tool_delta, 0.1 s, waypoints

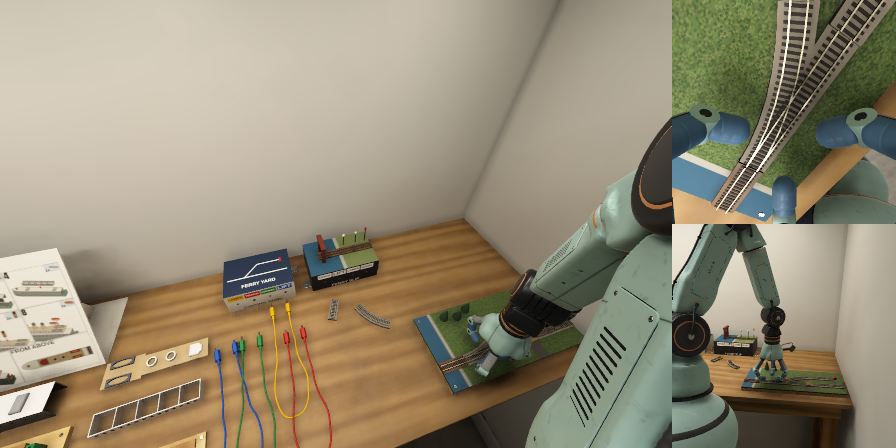R 355 645 240, 0 100 0, 32 0 -95, 49, tips 0 -34 135, 27 16 132, -27 16 132. Base. Camera 682, 0 68 73, 100 0 0

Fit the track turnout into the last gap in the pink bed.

R502499475500499500499t500502498i500500500m500500500 B500500500
